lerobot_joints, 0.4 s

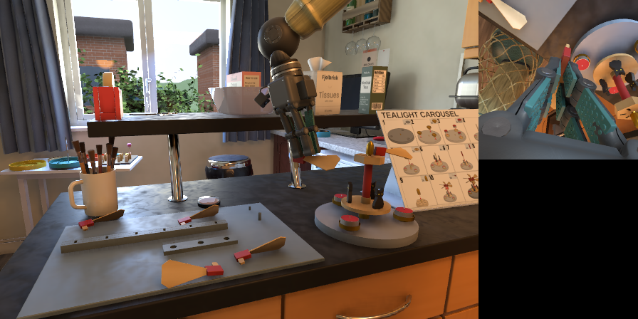R joints 145 30 16 107 142 68 27, 643 -322 204, -31 -4 -95, -4 -100 5, 7. Torso joints 713. Base. Camera 293 206 311, 70 -68 -21, -69 -72 0
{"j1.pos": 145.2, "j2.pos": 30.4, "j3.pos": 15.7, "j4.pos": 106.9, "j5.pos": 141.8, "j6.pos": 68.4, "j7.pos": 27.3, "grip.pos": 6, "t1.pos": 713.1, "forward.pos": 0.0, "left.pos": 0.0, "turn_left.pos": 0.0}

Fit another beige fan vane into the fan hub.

{"j1.pos": 156.4, "j2.pos": 38.2, "j3.pos": 4.6, "j4.pos": 109.5, "j5.pos": 145.3, "j6.pos": 71.8, "j7.pos": 55.0, "grip.pos": 0, "t1.pos": 712.2, "forward.pos": 0.0, "left.pos": 0.0, "turn_left.pos": 0.0}
